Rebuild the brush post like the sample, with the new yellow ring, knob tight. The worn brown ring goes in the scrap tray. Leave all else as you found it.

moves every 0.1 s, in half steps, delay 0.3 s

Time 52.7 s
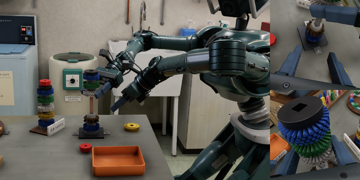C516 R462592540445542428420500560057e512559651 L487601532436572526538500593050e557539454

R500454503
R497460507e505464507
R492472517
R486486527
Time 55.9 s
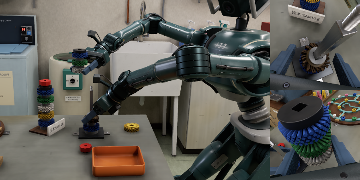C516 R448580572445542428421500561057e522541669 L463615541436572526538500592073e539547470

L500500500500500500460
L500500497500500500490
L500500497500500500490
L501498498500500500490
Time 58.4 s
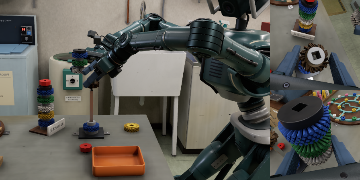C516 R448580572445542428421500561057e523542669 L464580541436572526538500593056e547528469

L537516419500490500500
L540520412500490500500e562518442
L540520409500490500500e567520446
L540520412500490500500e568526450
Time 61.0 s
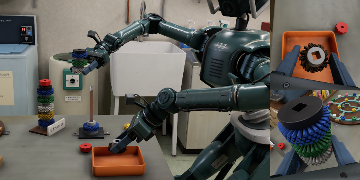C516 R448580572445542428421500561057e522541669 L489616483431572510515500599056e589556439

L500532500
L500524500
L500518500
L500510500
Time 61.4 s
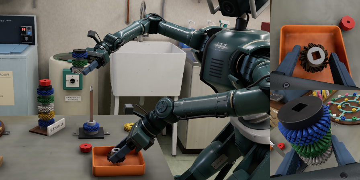C516 R448580572445542428421500561057e522541669 L489623483431572510515500599056e586558439

hold
hold
hold
L500500500500500500517
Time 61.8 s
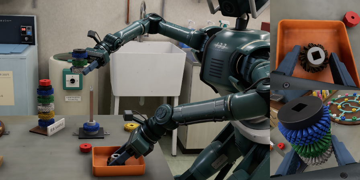C516 R448580572445542428421500561057e522541669 L489627483431572510515500599056e585558439

hold
hold
hold
hold
hold
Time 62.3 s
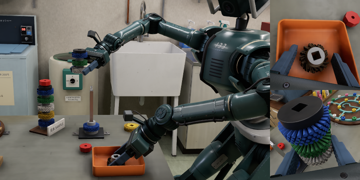C516 R448580572445542428421500561057e522541669 L489627483431572510515500599070e585558439

L500492500
L500478500
L500454503
L501430506e517478498
L503426518500506500500
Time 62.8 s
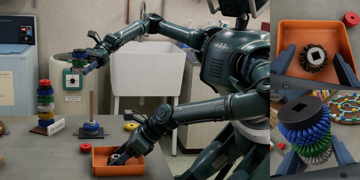C516 R448580572445542428421500561057e522541669 L489625483431572510515500599073e586558439

L507440536500514500500
L511466563500524500500
L516484589500536500500
L519496605502542501500e464486510
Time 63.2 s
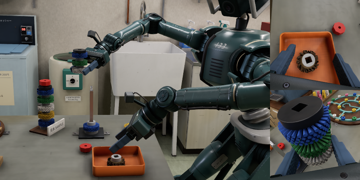C516 R448580572445542428421500561057e522541669 L490611487432572513519500598073e589554439

L522500610502542501500e458482510
L524498611502544501500e448482517
L524498611500544500500e444482519
L525500610500544500500e439484525
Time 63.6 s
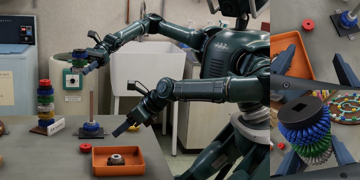C516 R448580572445542428421500561057e523542669 L493609507438572532546500589073e582551440

L526500611502544501500e434482531
L526498608502542501500
L524500604502542501500
L520512587500536500500
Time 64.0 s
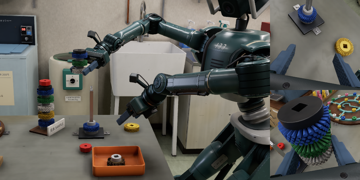C516 R448580572445542428421500561057e523542669 L499609531452572550572500569073e569548446

L514528565500526500500
L512540540502516501500e463512527
L506540518e480514512
L502530504500502500500e489514507
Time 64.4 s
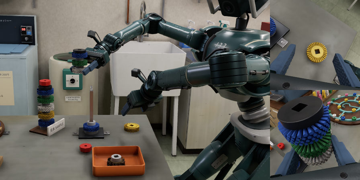C516 R448580572445542428421500561057e522541669 L503612550467572560588500548073e555547454

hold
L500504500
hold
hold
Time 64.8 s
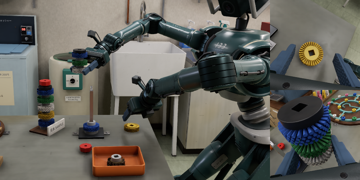C516 R448580572445542428421500561057e522541669 L504618552469572562589500545073e553549456

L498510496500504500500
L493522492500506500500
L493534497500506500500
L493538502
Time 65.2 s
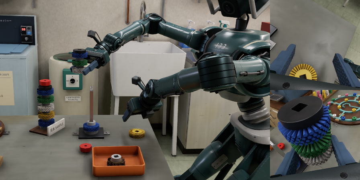C516 R448580572445542428421500561057e523542669 L504619552469572562590500544073e552549456

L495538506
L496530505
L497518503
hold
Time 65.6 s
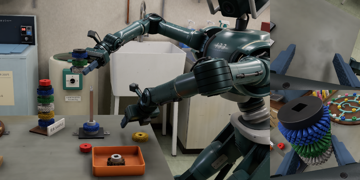C516 R448580572445542428421500561057e523542669 L502627552471572563591500542073e550553457

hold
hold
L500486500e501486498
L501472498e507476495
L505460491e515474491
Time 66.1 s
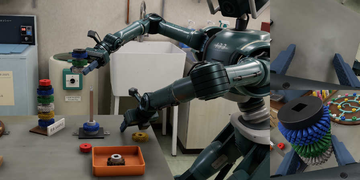C516 R448580572445542428421500561057e523542669 L502629552471572563591500542073e549555458

L511458480e527476483
L517466460e546484465
L529484439e566500453
L533494424499502502500e582514445
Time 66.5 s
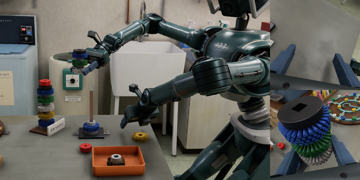C516 R448580572445543428421500561057e522542669 L503624552471572563591500542073e551551457

L533498424e587522449
L526500442e566514466
L517502463
L507500482
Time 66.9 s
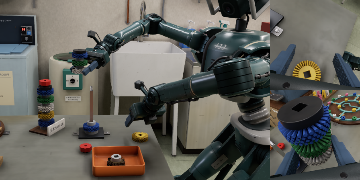C516 R448580572445542428421500561057e523542669 L509619538471572563591500541073e568552445

hold
L500500500
hold
L499502502
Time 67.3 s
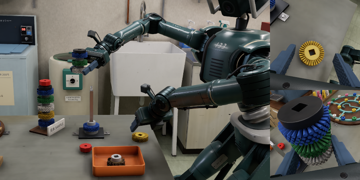C516 R448580572445542428421500561057e523541669 L512619531472572563591500541073e574553443

L496510505500502500500
L492522509
L489532514500502500500
L490536515500502500500
L493534512
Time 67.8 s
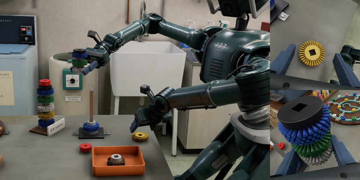C516 R448580572445542428421500561057e522541669 L511621531472572563592500540073e573553443

L495528509
L497516503
hold
L500500500
